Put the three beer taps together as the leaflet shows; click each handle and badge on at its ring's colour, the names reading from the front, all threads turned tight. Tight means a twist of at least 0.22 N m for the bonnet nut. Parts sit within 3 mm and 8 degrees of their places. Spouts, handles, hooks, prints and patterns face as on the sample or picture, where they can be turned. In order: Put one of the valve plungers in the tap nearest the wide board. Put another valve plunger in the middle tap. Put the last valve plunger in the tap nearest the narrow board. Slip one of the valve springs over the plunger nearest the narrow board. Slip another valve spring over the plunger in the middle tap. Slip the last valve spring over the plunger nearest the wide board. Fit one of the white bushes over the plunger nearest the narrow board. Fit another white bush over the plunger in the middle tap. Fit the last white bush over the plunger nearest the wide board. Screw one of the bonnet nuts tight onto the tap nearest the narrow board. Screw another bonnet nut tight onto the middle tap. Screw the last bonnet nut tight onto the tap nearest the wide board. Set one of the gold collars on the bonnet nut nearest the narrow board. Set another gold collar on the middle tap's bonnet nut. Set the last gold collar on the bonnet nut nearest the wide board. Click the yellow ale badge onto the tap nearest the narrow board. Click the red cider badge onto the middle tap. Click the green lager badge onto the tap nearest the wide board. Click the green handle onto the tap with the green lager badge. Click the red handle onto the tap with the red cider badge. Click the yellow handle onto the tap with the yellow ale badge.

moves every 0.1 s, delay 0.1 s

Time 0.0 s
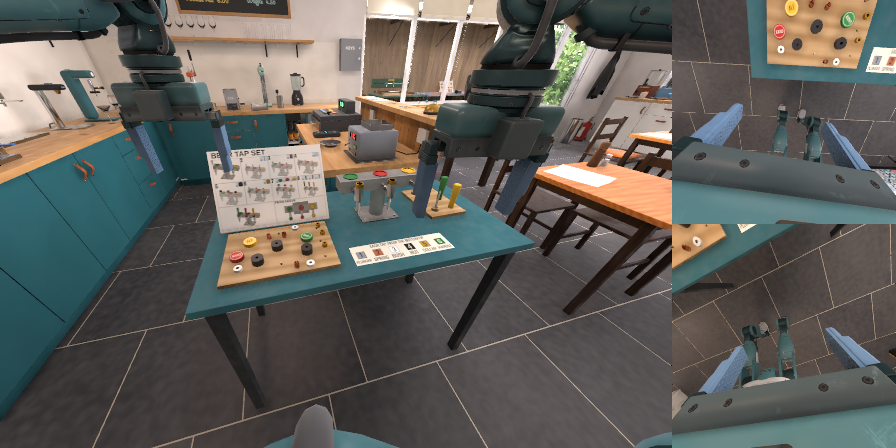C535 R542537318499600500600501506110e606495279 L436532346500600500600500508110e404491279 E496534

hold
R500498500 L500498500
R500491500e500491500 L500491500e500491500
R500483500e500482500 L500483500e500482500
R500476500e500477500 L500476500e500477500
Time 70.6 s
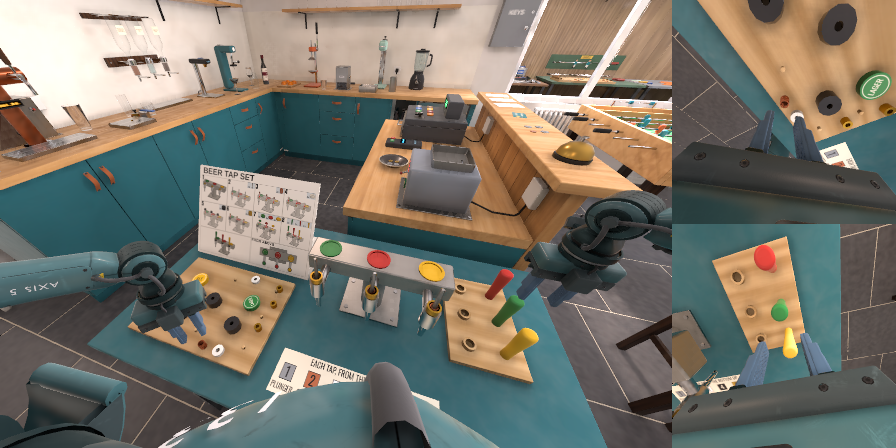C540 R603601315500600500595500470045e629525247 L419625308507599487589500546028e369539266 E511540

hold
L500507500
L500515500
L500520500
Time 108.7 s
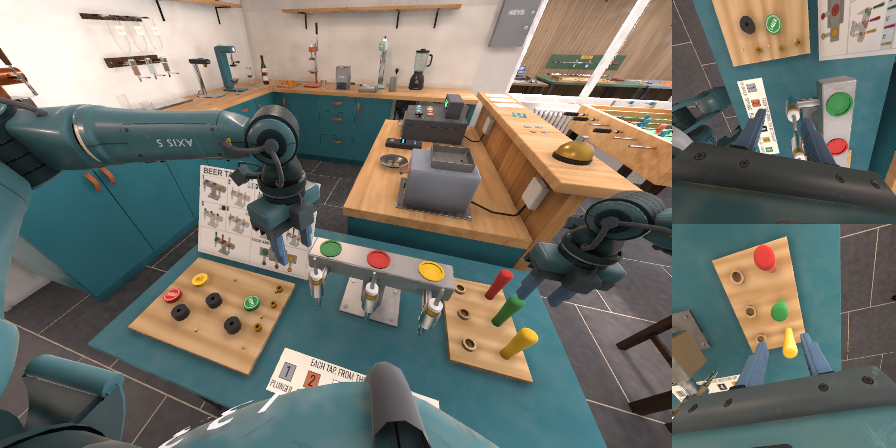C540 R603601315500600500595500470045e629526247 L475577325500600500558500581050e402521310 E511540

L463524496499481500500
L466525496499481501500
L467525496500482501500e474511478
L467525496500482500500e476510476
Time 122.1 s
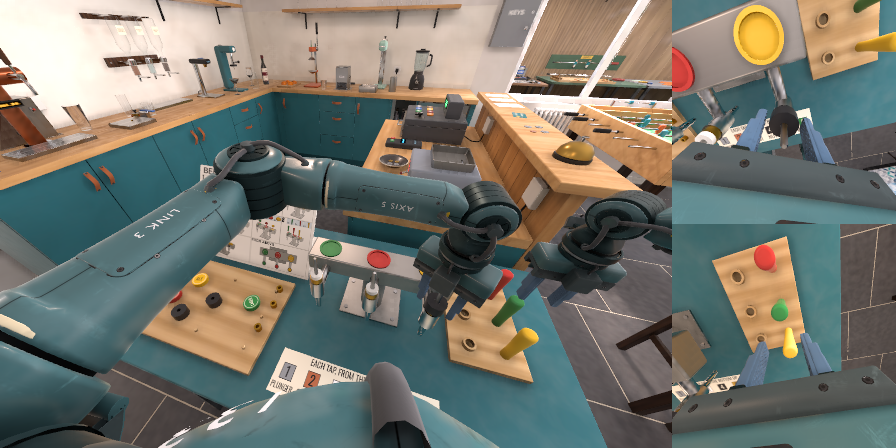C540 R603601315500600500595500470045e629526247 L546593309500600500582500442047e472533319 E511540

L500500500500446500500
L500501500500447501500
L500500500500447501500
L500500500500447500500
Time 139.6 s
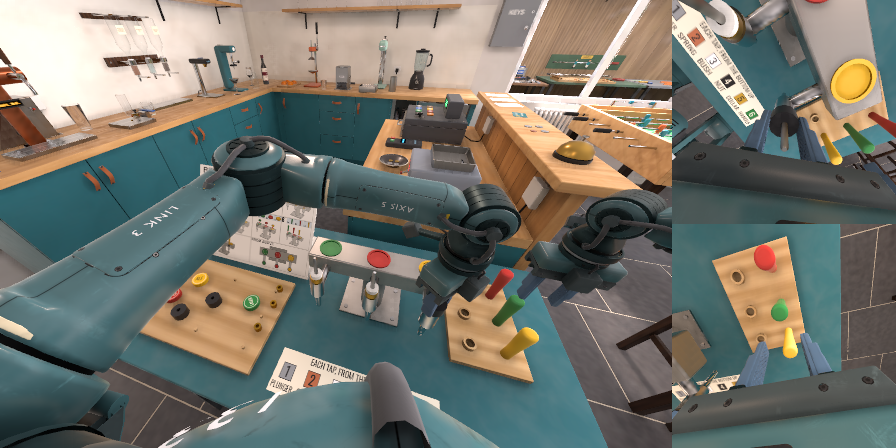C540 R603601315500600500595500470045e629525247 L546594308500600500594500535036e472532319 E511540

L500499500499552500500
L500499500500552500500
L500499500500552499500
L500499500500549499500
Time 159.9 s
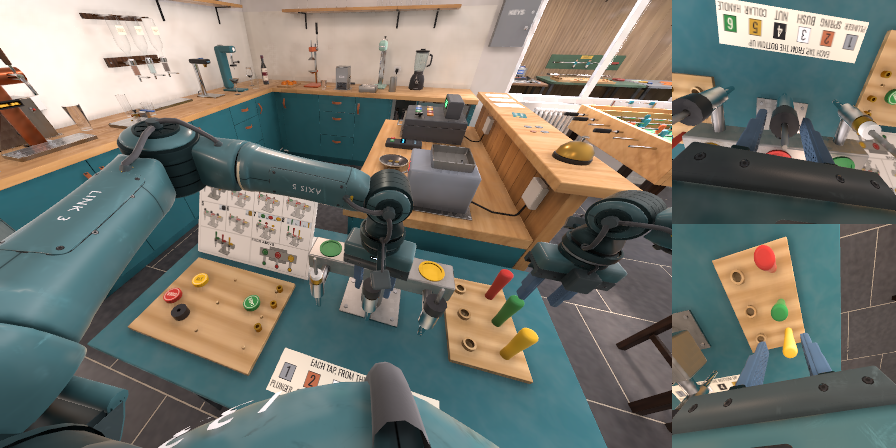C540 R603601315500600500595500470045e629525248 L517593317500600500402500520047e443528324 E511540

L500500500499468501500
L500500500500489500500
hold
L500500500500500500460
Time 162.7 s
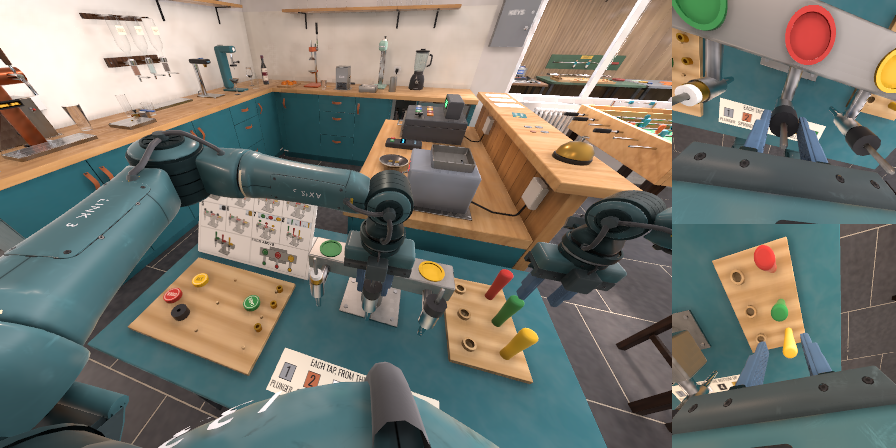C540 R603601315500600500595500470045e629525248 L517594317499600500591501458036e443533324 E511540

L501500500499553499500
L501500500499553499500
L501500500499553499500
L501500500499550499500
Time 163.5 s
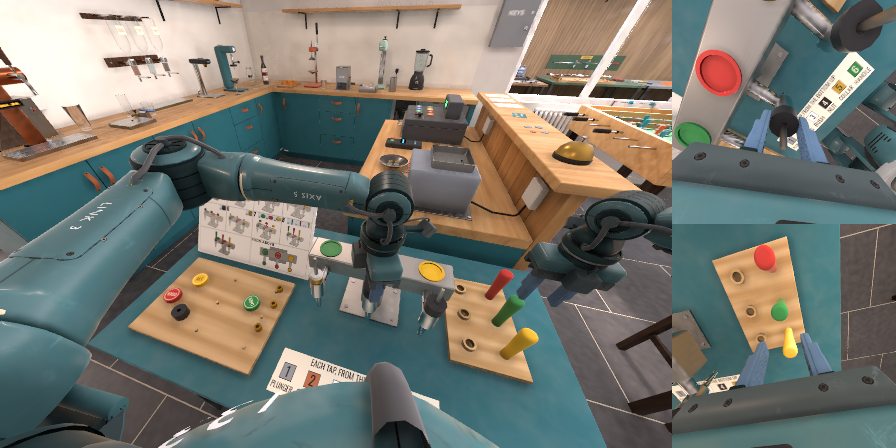C540 R603601315500600500595500470045e629525248 L517594318499600501507501400036e443534324 E511540

L501500500499500499511
hold
hold
hold
L500500500499488500500e499497500
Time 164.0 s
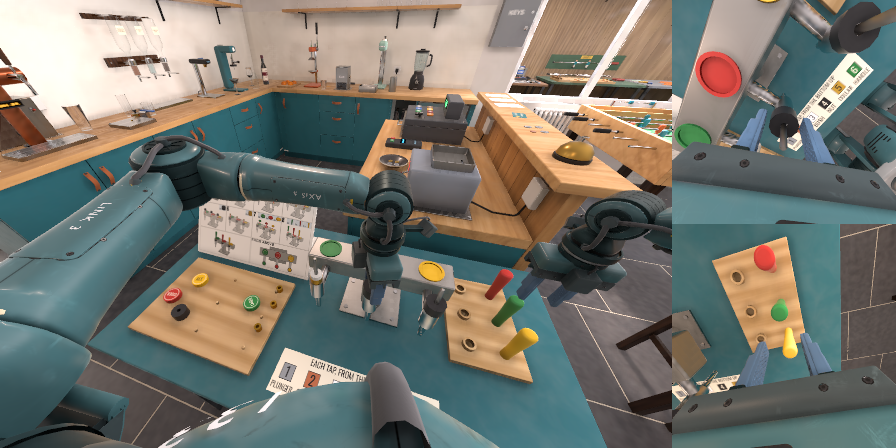C540 R603601315500600500595500470045e629525248 L517594318500600500507500400047e443534324 E511540

L500500500499467500500
L500500500500452500500
L500500499500448501500
L500500500500447501500
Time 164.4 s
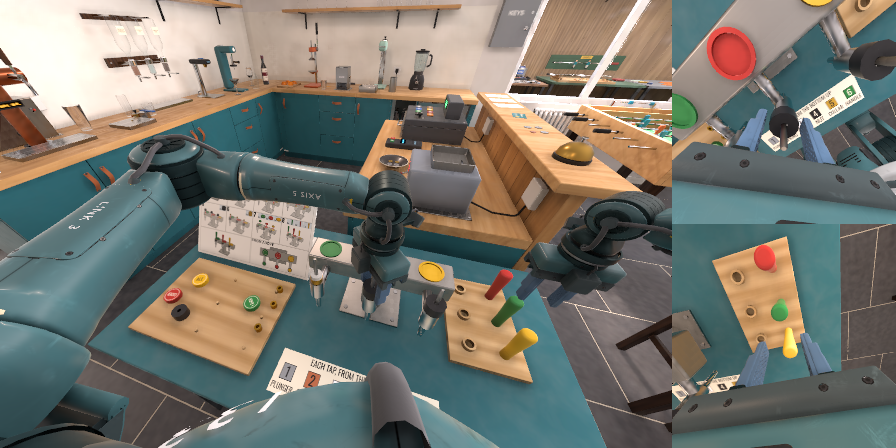C540 R603601315500600500595500470045e629525248 L517594318500600500555500416047e443534324 E511540

L500500500500447500500
L500500500500447500500e498497500
L500500500499447500500
L500500500499446501500
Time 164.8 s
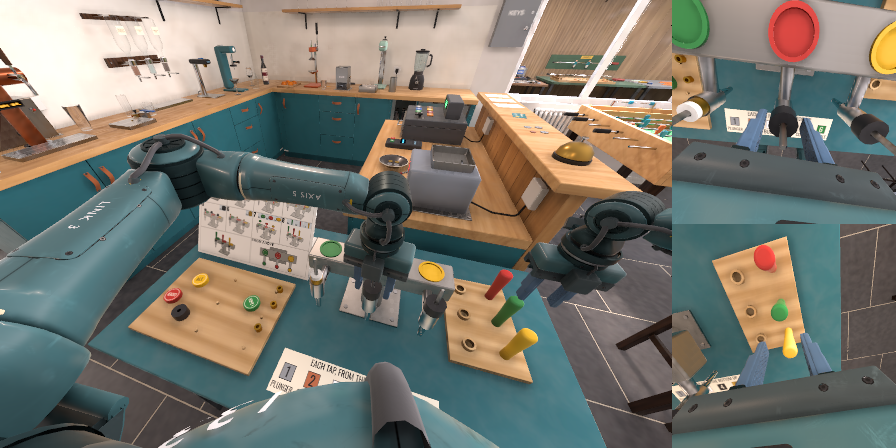C540 R603601315500600500595500470045e629525248 L517594317500600500598500479047e443533324 E511540

L499500500500447501500
L500500500500447501500
L500500500500447500500e500494499
L500500500500447500500
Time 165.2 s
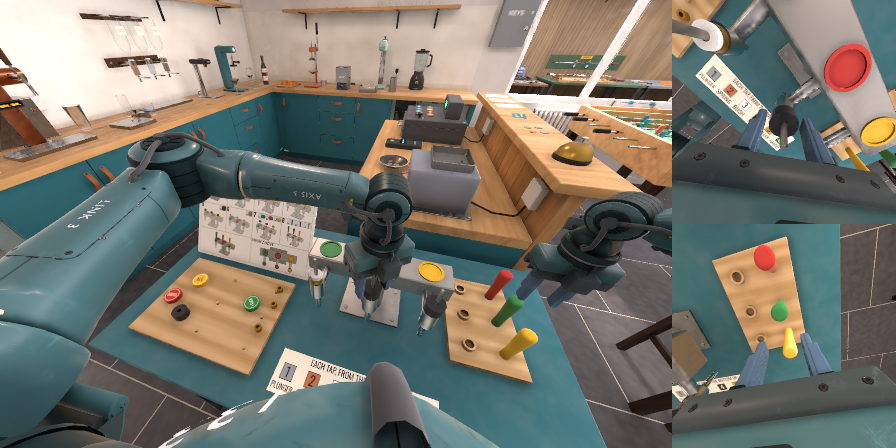C540 R603601315500600500595500470045e629526247 L517594317500600500584500555047e443532324 E511540

L500499500500447501500
L500499500500447501500
L500501500500447500500
L500500500500447500500
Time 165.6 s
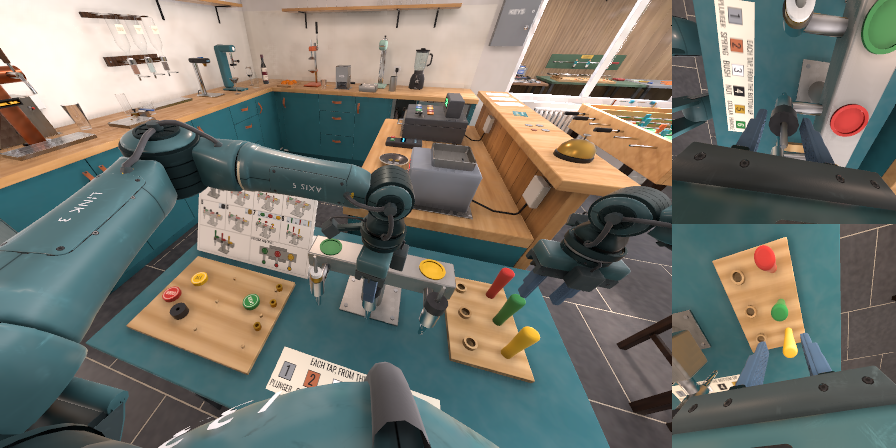C540 R603599315500600500595500470045e629525247 L517592317500600500521500598047e443529324 E511540

L500500500500446501500
L500500500500447501500
L500500500500447500500
L500500500500447500500
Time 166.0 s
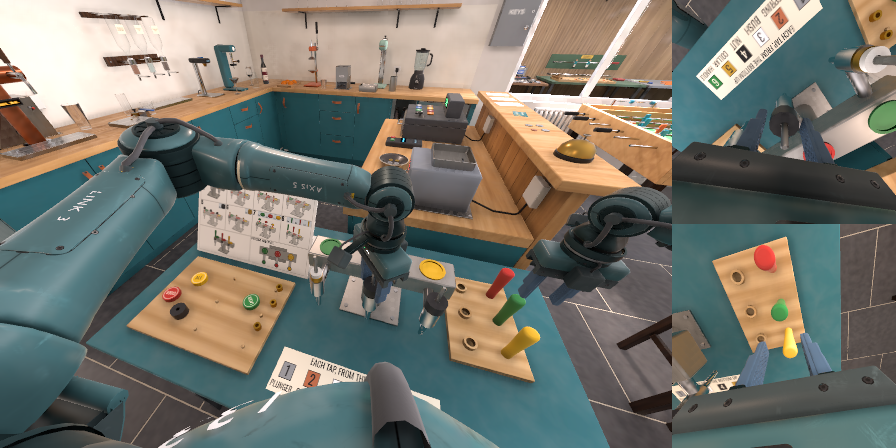C540 R603599315500600500595500470045e629525247 L517592317500600500454500589047e443528324 E511540

L500500500500447500500
L500500500500448500500
L500500500500446501500
L500500500499458501500
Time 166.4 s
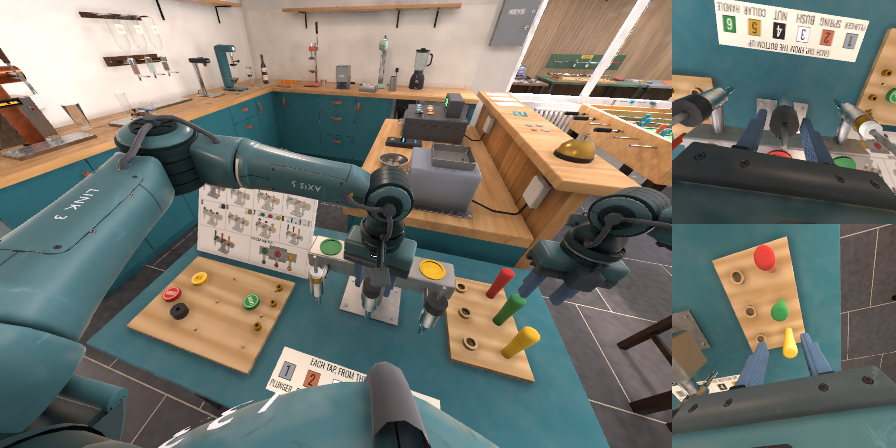C540 R603600315500600500595500470045e629525247 L517592317500600500402500521047e443527324 E511540

L500500500500480500500
hold
L500500500500500500500
L500500500500500500460
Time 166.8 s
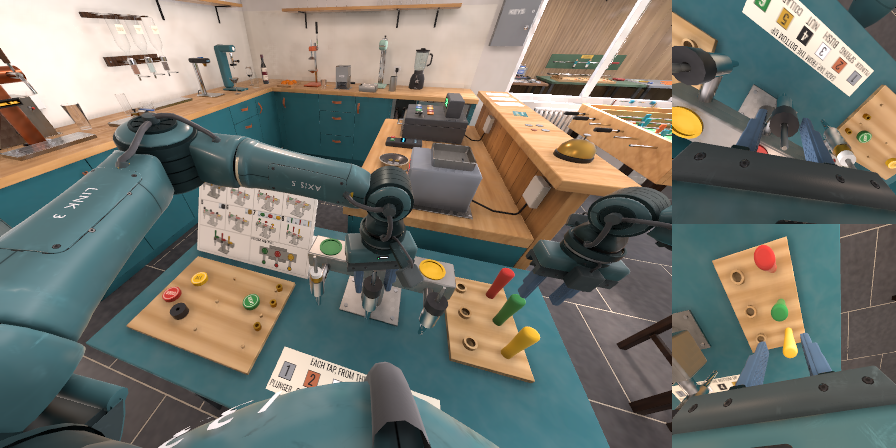C540 R603600315500600500595500470045e629525247 L517592317500600500400500493047e443527324 E511540

L500500500500500500460
L500500500500500500460
L500500500500500500463
hold
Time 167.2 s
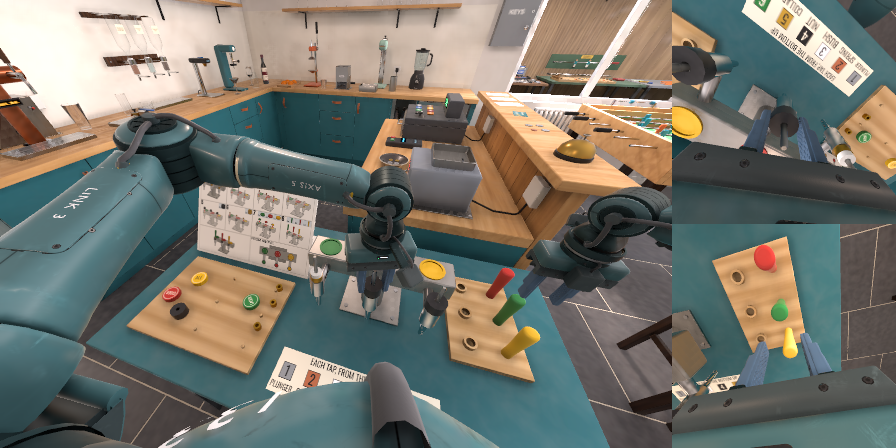C540 R603599315500600500595500470045e629525247 L517592317500600500400500493036e443527324 E511540

hold
L500500500500512500500
L500500500500533500500
L500500500500548500500
L500500500500553499500e499502501
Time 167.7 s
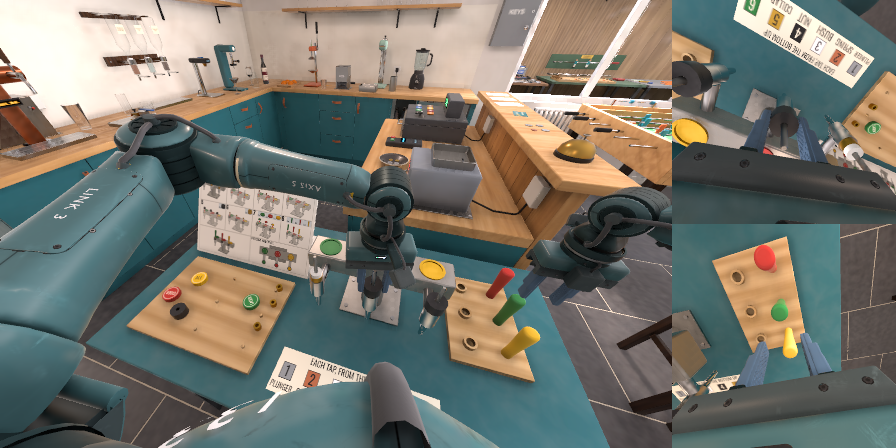C540 R603600315500600500595500470045e629525247 L517592317500600500401500514036e443527324 E511540

L500500500500553499500
L501500500500553499500
L501500500500553499500
L501500500500553499500
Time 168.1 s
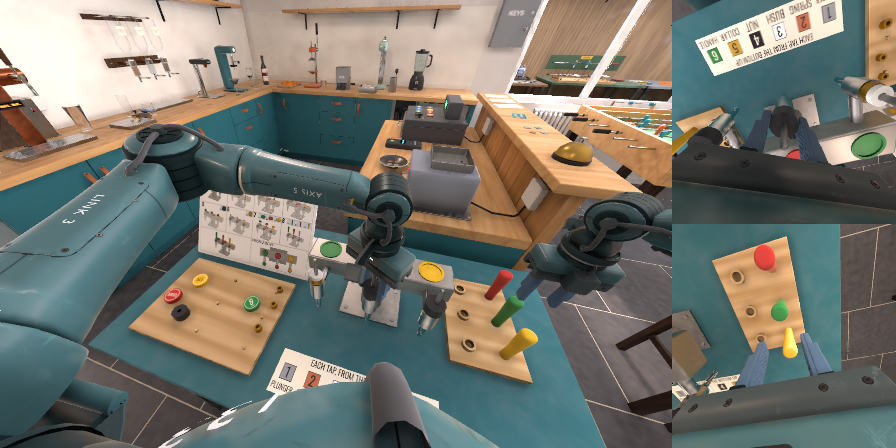C540 R603602315500600500595500470045e629525248 L517594317499600500448500585036e443531324 E511540

L501500500500553499500
L501500500499554499500
L501500500499554499500
L501500500499553499500
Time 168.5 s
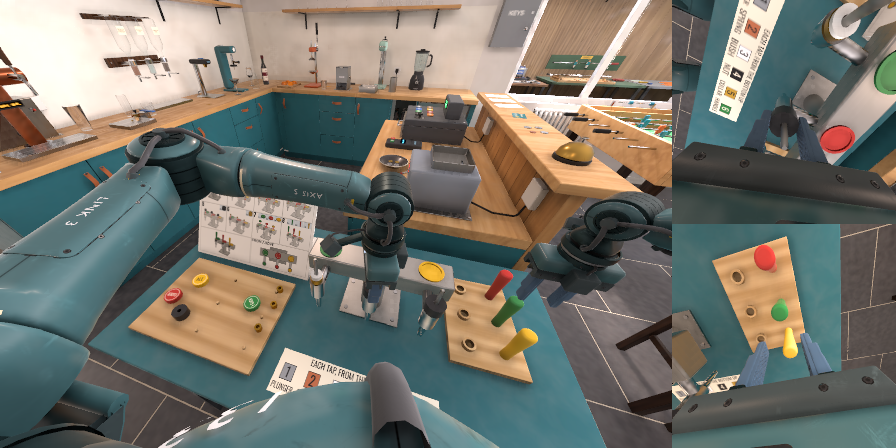C540 R603601315500600500595500470045e629525248 L517594318499600501514500599036e443532324 E511540

L501500500499554499500
L501500500499554499500e497500500
L501500500499553499500
L501500500499553499500
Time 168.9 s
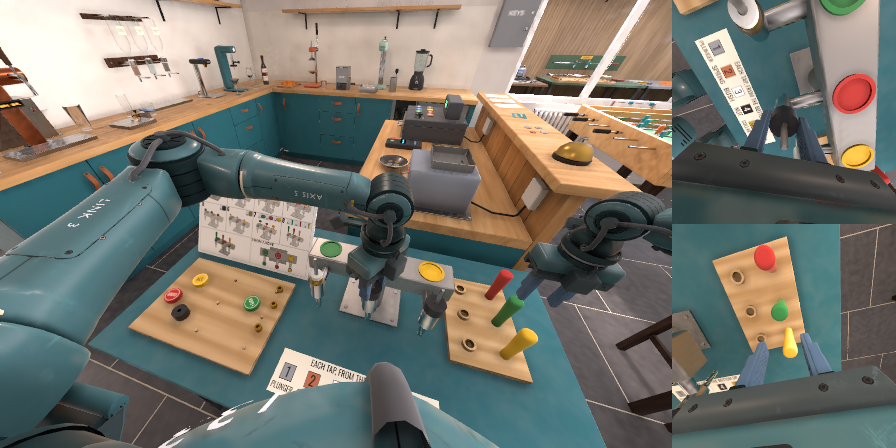C540 R603601315500600500595500470045e629525248 L517594318499600501580500560036e443532324 E511540

L501500500499553499500
L501500500499553499500
L500500500499553499500
L500500500499554499500
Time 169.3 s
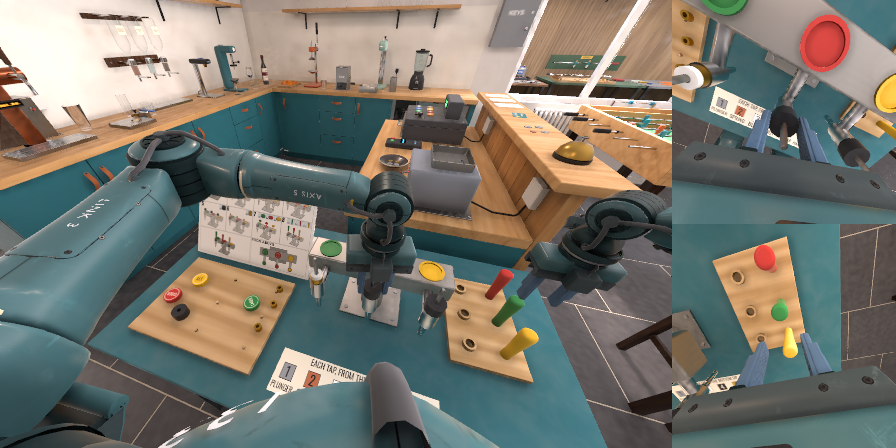C540 R603601315500600500595500470045e629525248 L517594318500600501597501476036e443533324 E511540

L500500500499553499500
L500500500499554499500
L500500500499553500500
L500500500499553500500e499499500
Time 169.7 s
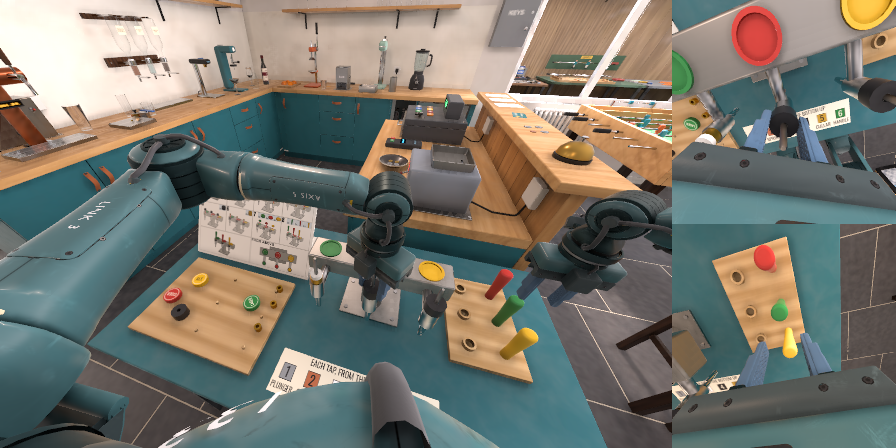C540 R603601315500600500595500470045e629525248 L517594318500600501552501414036e443534324 E511540

L500500500499542500500
L500500500499521500500
hold
hold
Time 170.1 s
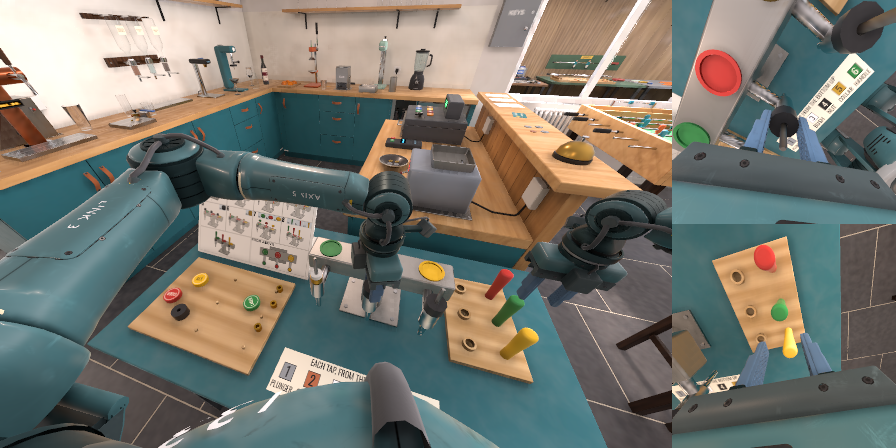C540 R603601315500600500595500470045e629525248 L517594318500600501507501400036e443533324 E511540

L500500500499500500511
hold
hold
L500500500499500500500
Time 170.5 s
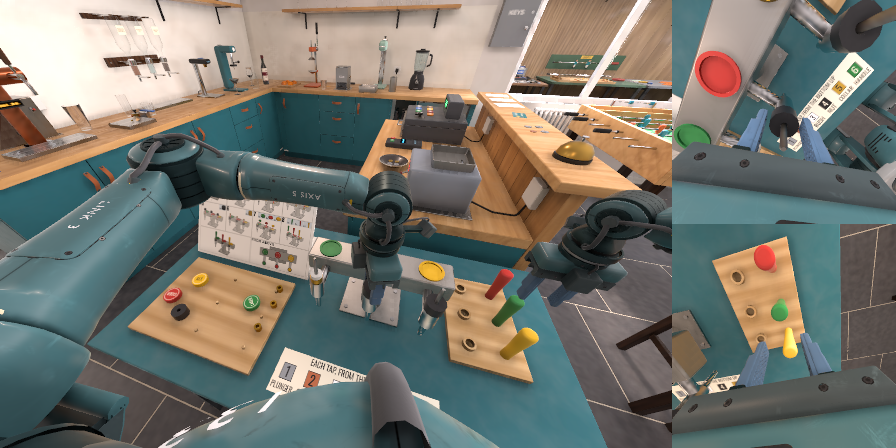C540 R603601315500600500595500470045e629525247 L517594318500600501507501400047e443533324 E511540

L500500500499497500500
L500500500500478500500
L500500500500458501500
L500500499500449501500
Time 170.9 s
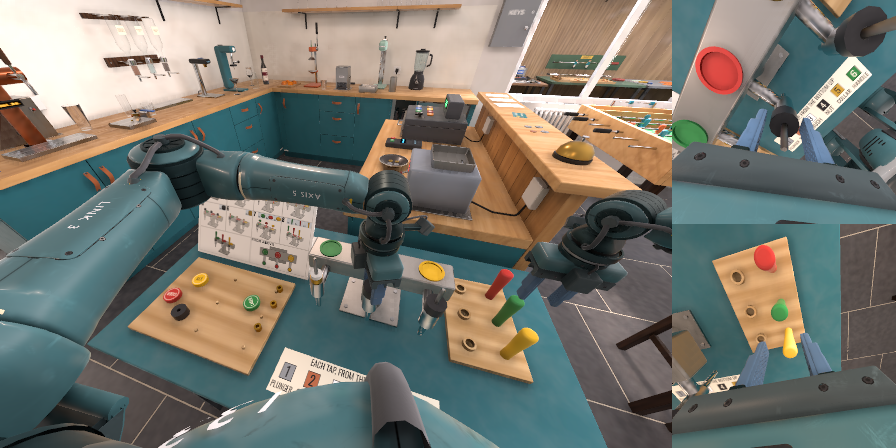C540 R603601315500600500595500470045e629525247 L517594318500600500528500404047e443534324 E511540

L500500500500448500500
L500500500500447500500
L500500500499446500500e499497500
L500500500499446500500
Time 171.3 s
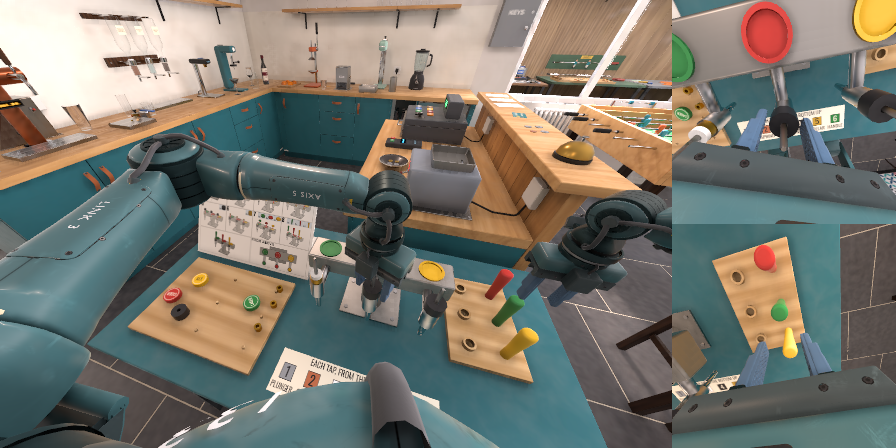C540 R603601315500600500595500470045e629525248 L517594317500600500587500451047e443533324 E511540

L500500500500446501500
L500500500500447501500
L500499500500447501500
L500500500500447500500
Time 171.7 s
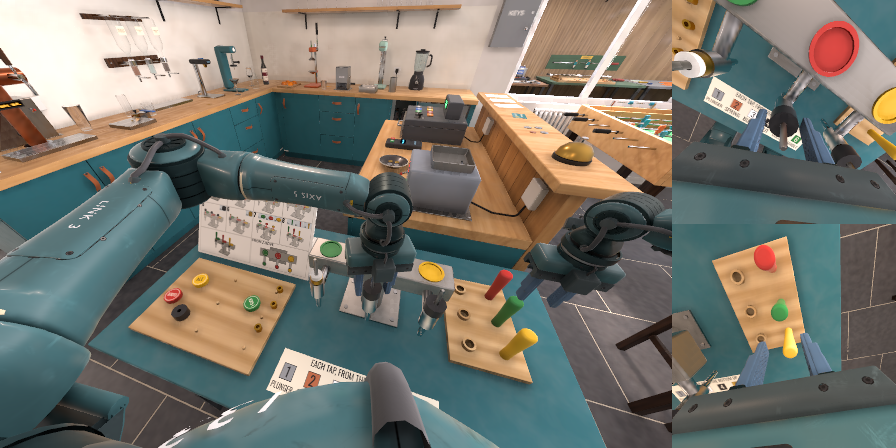C540 R603602315500600500595500470045e629525248 L517595317500600500596500527047e443533324 E511540

L500500500500447500500e499497500
Re500503500 L500500500500447500500
L500500500500446501500e500496500
Re500503500 L500500500500447501500
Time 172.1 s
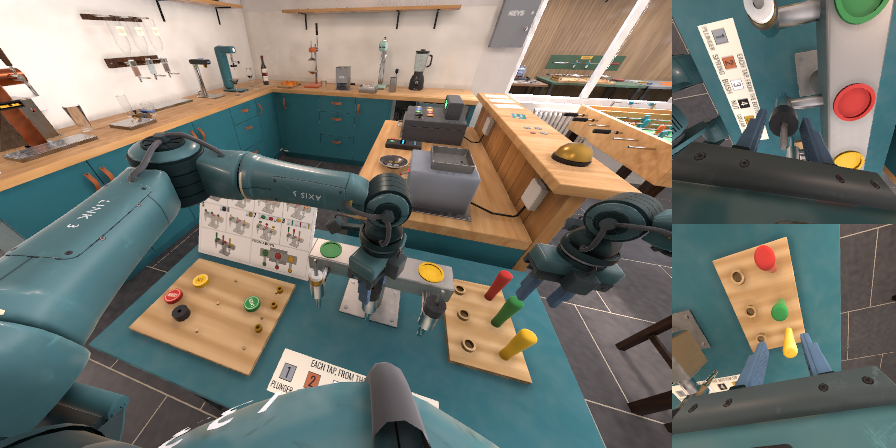C540 R603601315500600500595500470045e629525248 L517594317500600500549500587047e443532324 E511540

L501499500500447500500e501494499
L500501500500447500500
L500499500500447501500
L500500500500447501500
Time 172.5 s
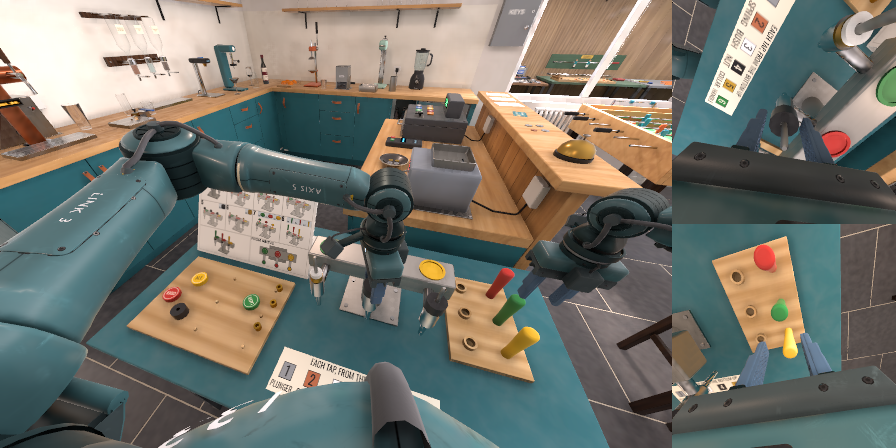C540 R603600315500600500595500470045e629525247 L517593318500600500473500596047e443529324 E511540

L500500500500447500500
L500500500500447500500
L500500500500446500500
L500500500500446501500
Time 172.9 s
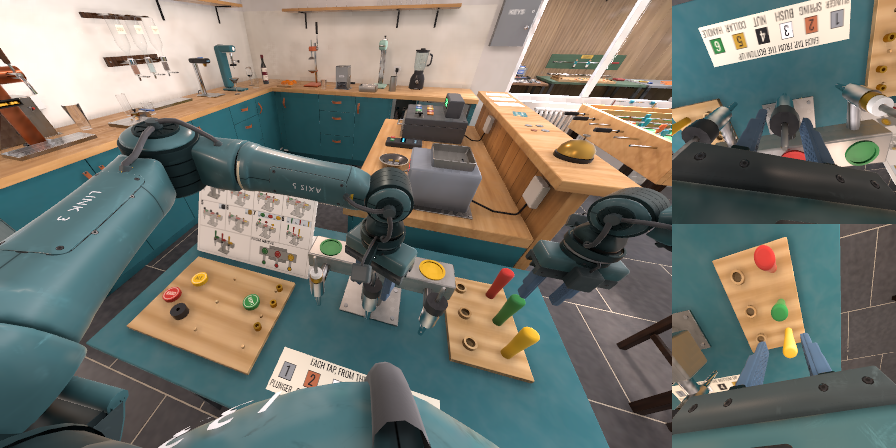C540 R603600315500600500595500470045e629525247 L517593317500600500413500549047e443528324 E511540

L500500500500450501500
L500500500500469500500
hold
hold
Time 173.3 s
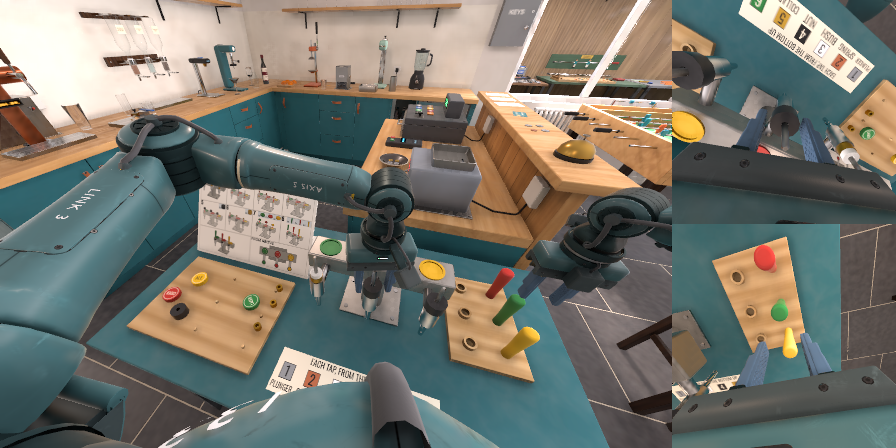C540 R603600315500600500595500470045e629525247 L517593317500600500400500494047e443527324 E511540

L500500500500500500460
L500500500500500500460
L499500500500500500460
L500500500500500500490
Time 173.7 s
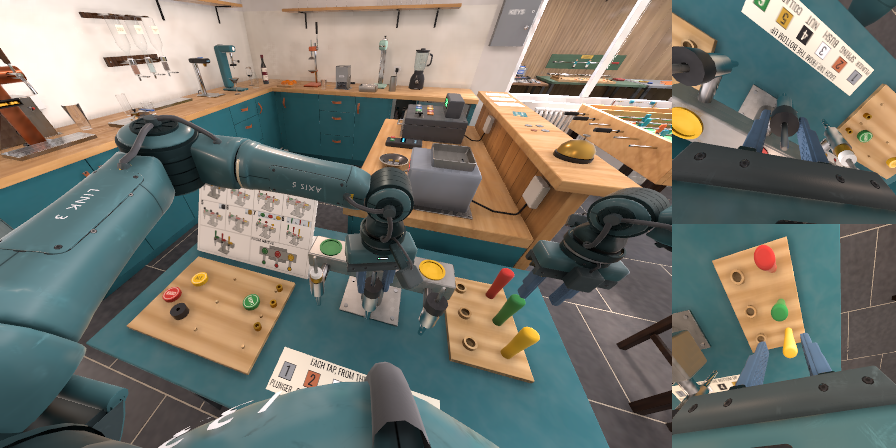C540 R603600315500600500595500470045e629525247 L517593317500600500400500493036e443527324 E511540

L500500500500504500490
L500500500500521500490
L500500500500541500500
L500500500500550499500
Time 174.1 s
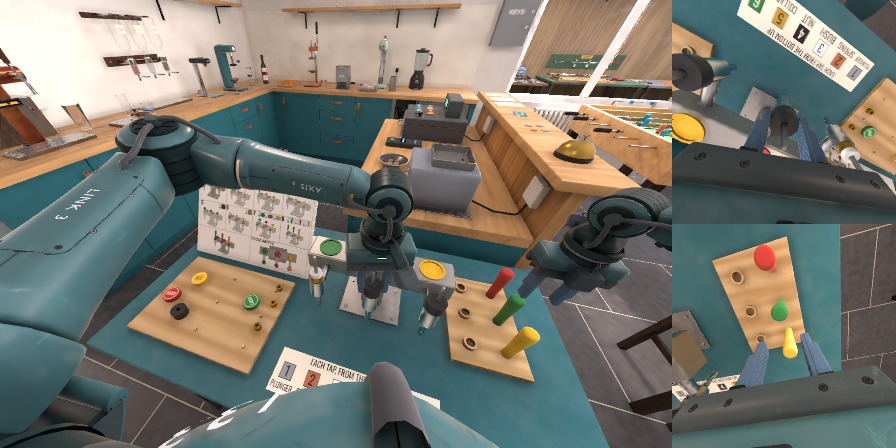C540 R603600315500600500595500470045e629525247 L517593317500600500401500515036e443528324 E511540

L500500500500552499500e500500500
L500500500500552499500
L500500500500552499500
L500500500499552499500
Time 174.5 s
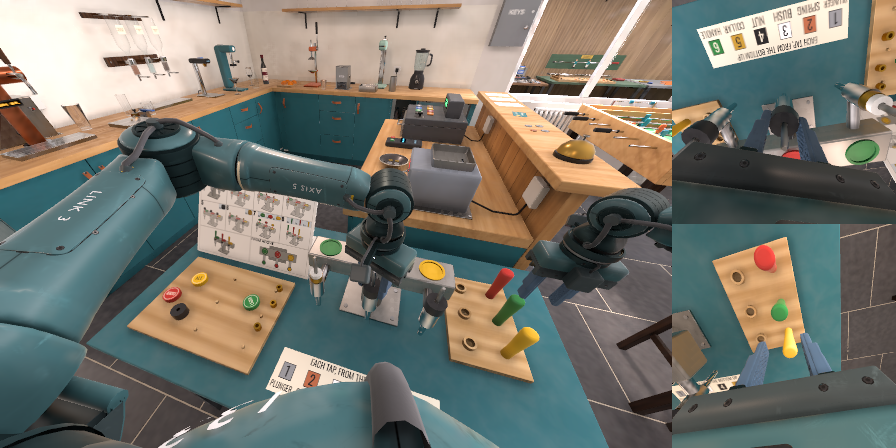C540 R603600315500600500595500470045e629525247 L517593318499600500438499579036e443529324 E511540

L500500500499553499500
L500500500499552499500
L500500500499552499500
L500500500499553499500
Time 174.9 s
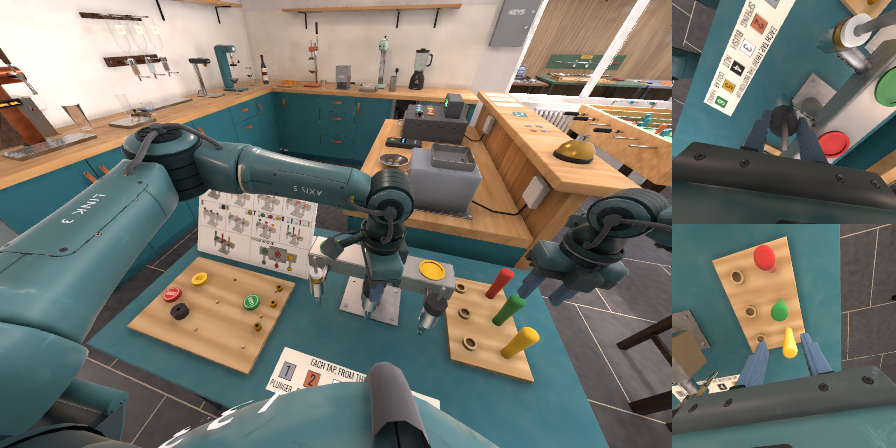C540 R603600315500600500595500470045e629525247 L517593318499600501511499599036e443531324 E511540

L500500500499552499500e500499500
L500500500499552499500
L500500500499552499500
L500500500499552499500
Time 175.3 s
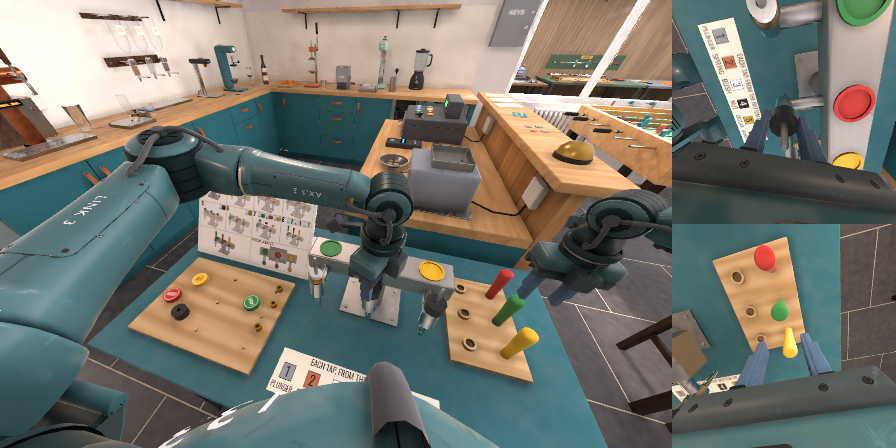C540 R603601315500600500595500470045e629526247 L517594318500600501577500563036e443531324 E511540

L500500500499552499500
L500500500499553499500
L500500500499553499500
L500500500499553499500
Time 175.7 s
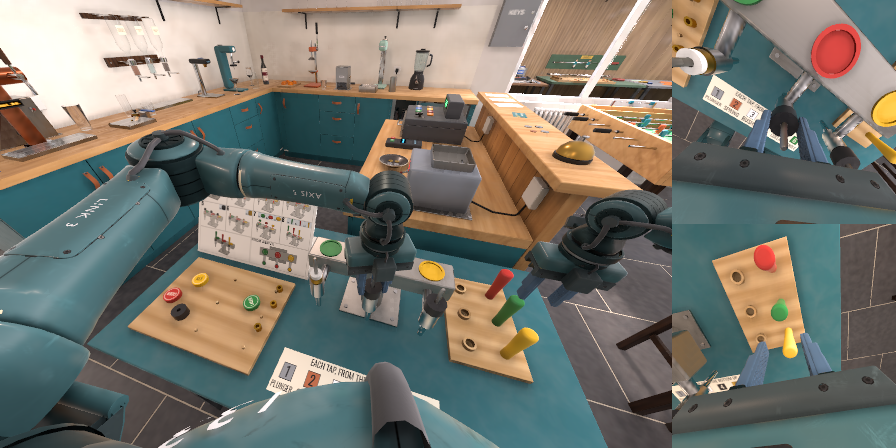C540 R603601315500600500595500470045e629525247 L517594317500600501600500492036e443533324 E511540

L501500500499549499500
L501500500499531499500
L501500500499513499500
hold
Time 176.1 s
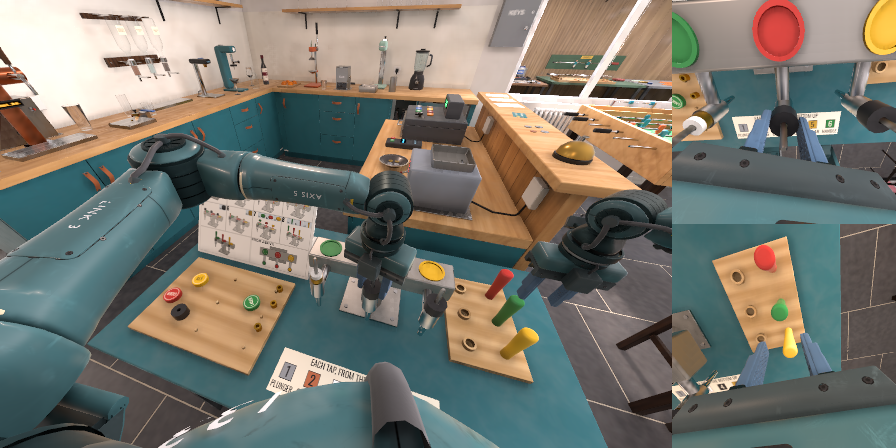C540 R603601315500600500595500470045e629525247 L517594318500600500582501442036e443533324 E511540

hold
L500500500500503499514
hold
hold
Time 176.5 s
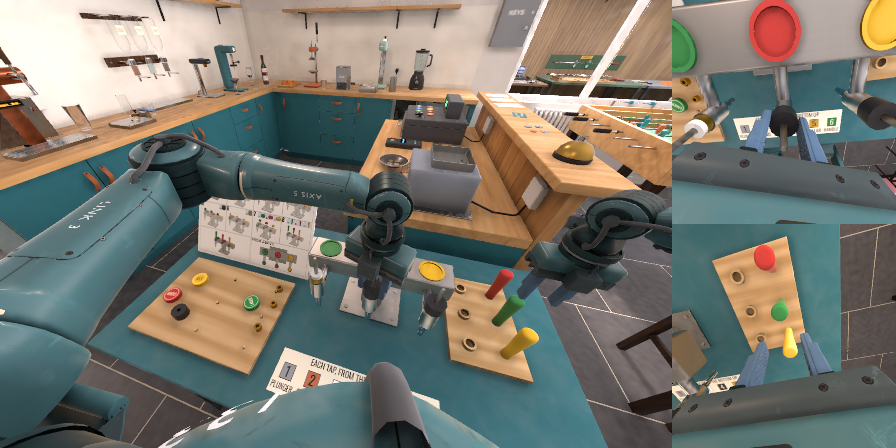C540 R603601315500600500595500470045e629525247 L517594318500600500581500441041e443533324 E511540

hold
L500498500
L500487500
L499474500
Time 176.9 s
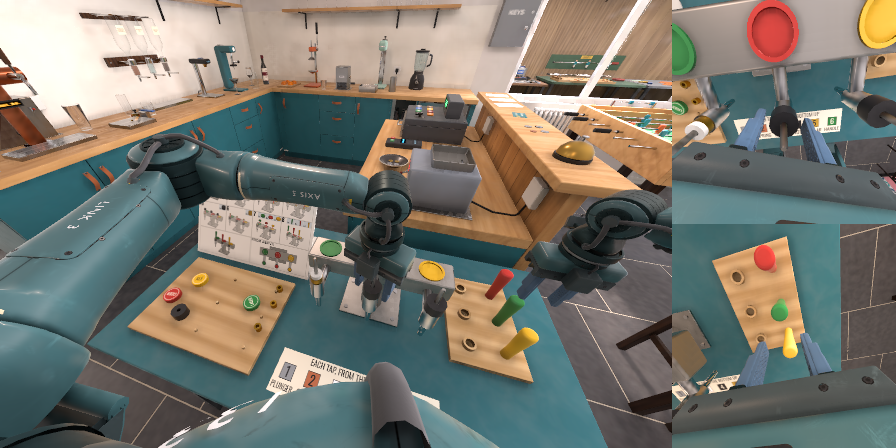C540 R603601315500600500595500470045e629525247 L517593317500600500580500440050e442533324 E511540

L492464501e492479498
L482460502e484475496
L468467503500496501500e469483495
L456478504499490501500e457490492
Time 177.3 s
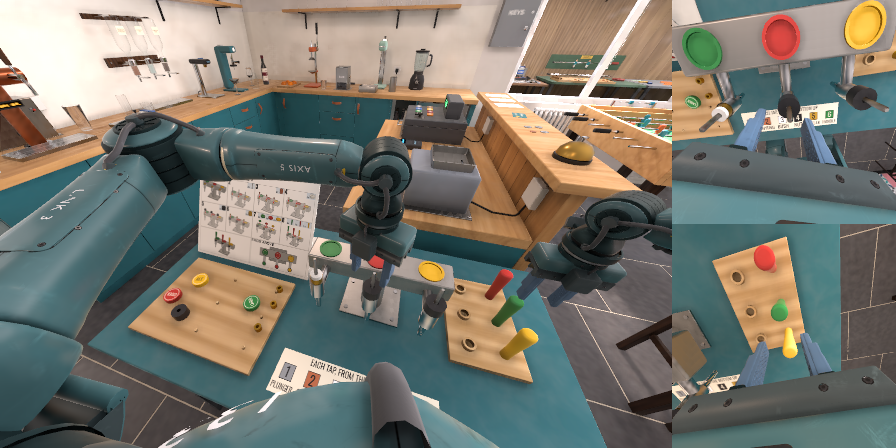C540 R603601315500600500595500470045e629526247 L512578318500600500580500440050e435524323 E511540

L448491505499483500500
L446501505500477500500
L446508505500472501500
L447512505500469501500
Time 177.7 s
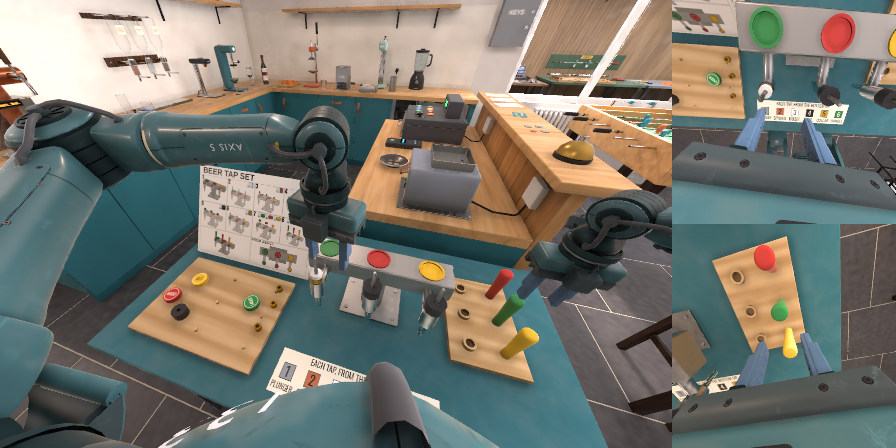C540 R603601315500600500595500470045e629525247 L490575320501600500593499464050e412524316 E511540

L446515505499465501500
L447516505499463501500
L448517505500462501500e457510467
L449518505500461501500e460508464
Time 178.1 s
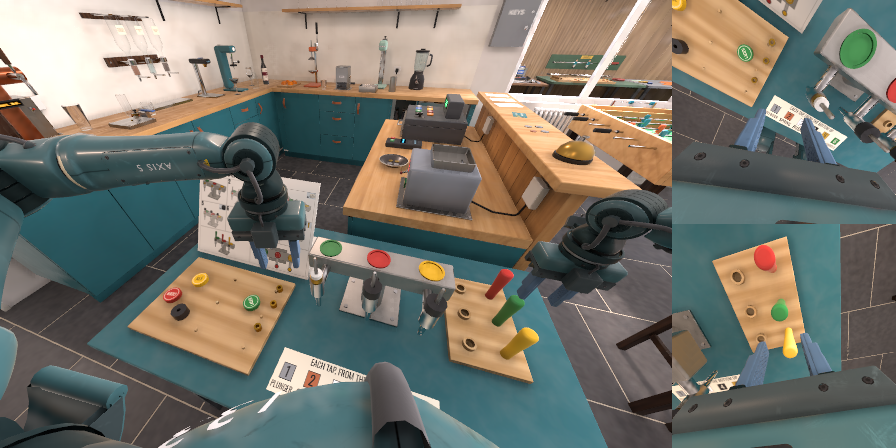C540 R603601315500600500595500470045e629525247 L470580322500600500600500509050e396528307 E511540

L449518505500460500500
L448518505500459501500
L447518505500459501500
L449518505500460501500
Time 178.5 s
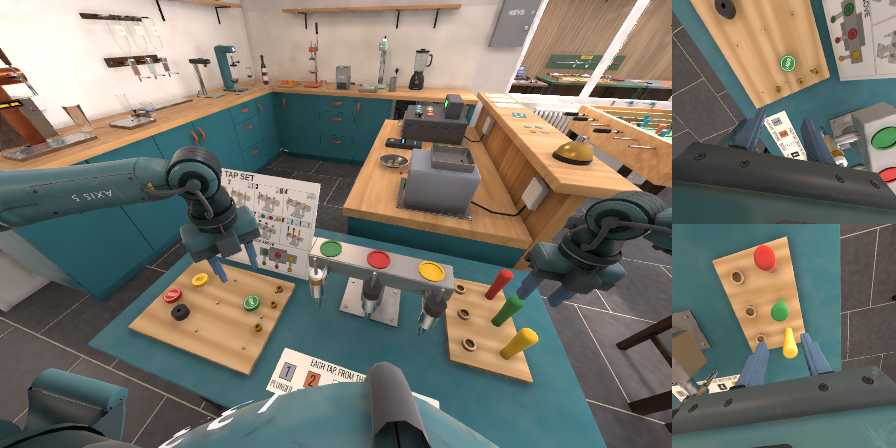C540 R603601315500600500595500470045e629526247 L444590324500600500572500569050e377534286 E511540

L448520505500461500500
L449521505500463501500
L450523505500466501500
L451525505500469500500
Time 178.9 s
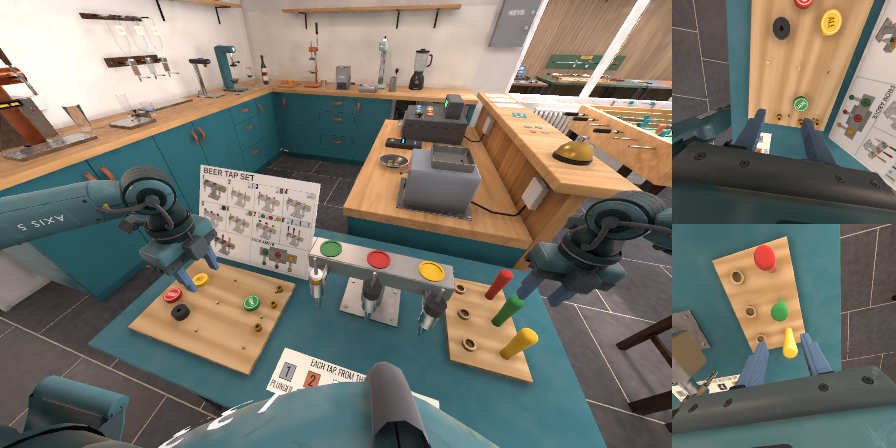C540 R603601315500600500595500470045e629526247 L422598326500600499523501597050e370537271 E511540

L453528505500472500500
L456532504500476501500
L461537503500483501500
L467541503501490501500
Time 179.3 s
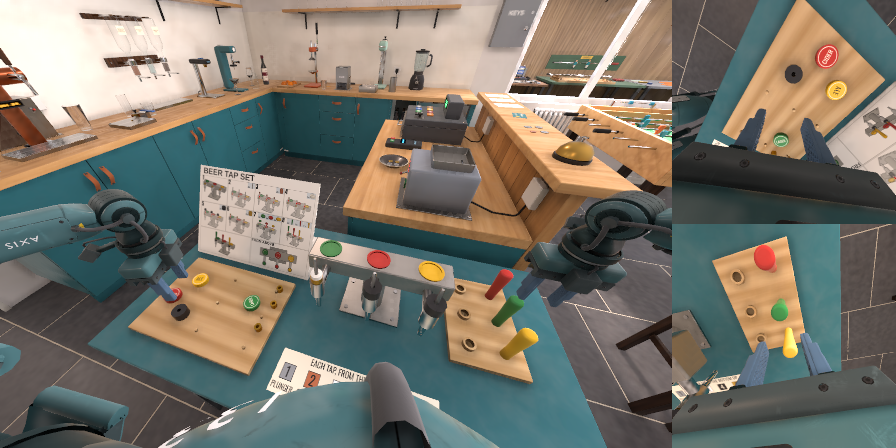C540 R603601315500600500595500470045e629526247 L402611328500600499484501599050e368538264 E511540

L479538502501496500500
L490531501
L497518500
hold
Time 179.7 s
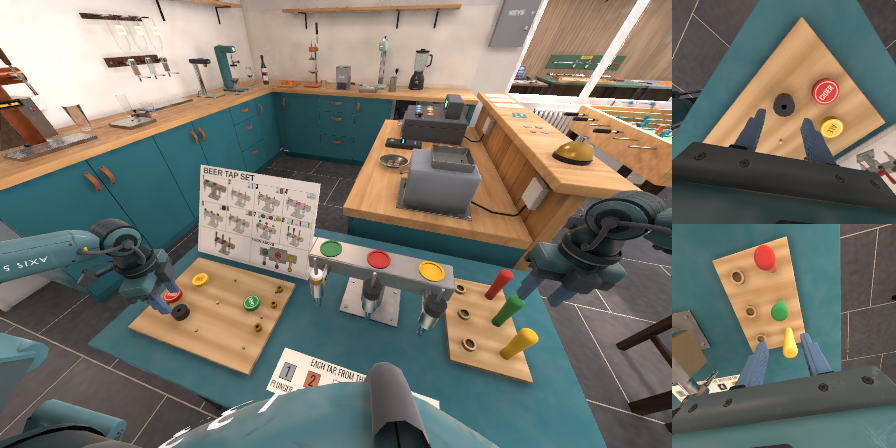C540 R603601315500600500595500470045e629526247 L394626329500600500478500598050e369539267 E511540

hold
hold
L500507501
L500515501
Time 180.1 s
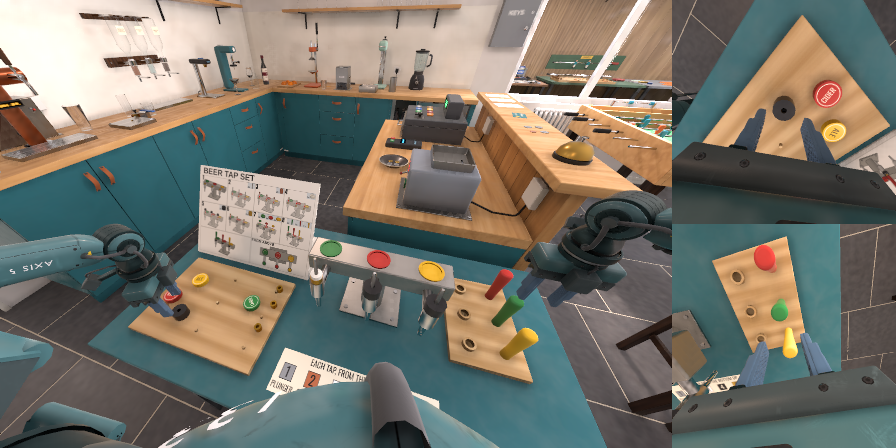C540 R603601315500600500595500470045e629526247 L394628329500600500478500598050e369539267 E511540

L501521500
L501521499
L500518499
L500513500
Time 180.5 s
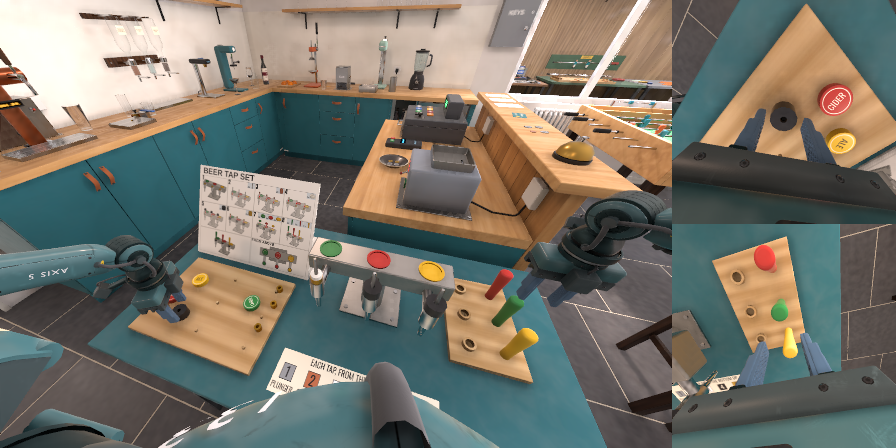C540 R603601315500600500595500470045e629526247 L395636329500600500478500598050e370541271 E511540

L500507500
hold
L500500500
L500500500500500500460
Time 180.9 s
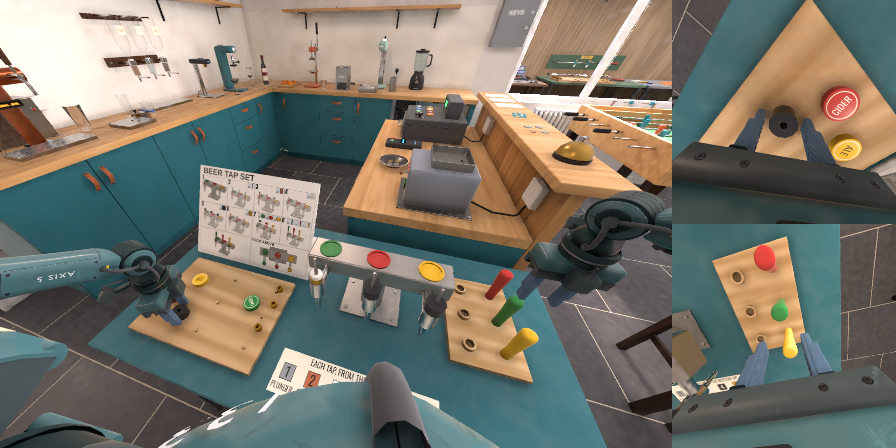C540 R603601315500600500595500470045e629526247 L395638329500600500478500598050e370541272 E511540

L500500500500500500460
L500500500500500500460
L500500500500500500462
hold
